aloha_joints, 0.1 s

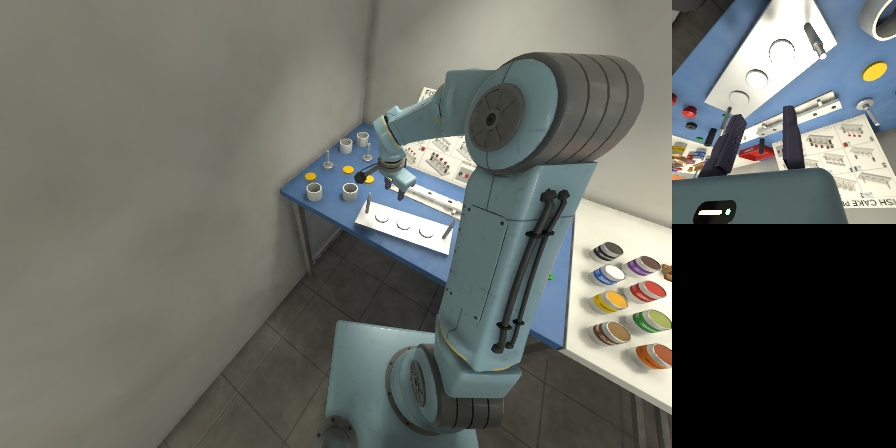R joints -7 23 12 105 -34 58 62, 535 100 172, 12 -13 -98, 76 65 0, 45. Torso joints 508. Camera 14 194 638, 61 8 -79, 13 -99 0
[-0.117, 0.397, 0.201, 1.839, -0.585, 1.009, 1.089, 0.62, 0.508]

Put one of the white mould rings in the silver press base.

[-0.146, 0.486, 0.098, 1.759, -0.629, 1.014, 1.279, 0.62, 0.508]
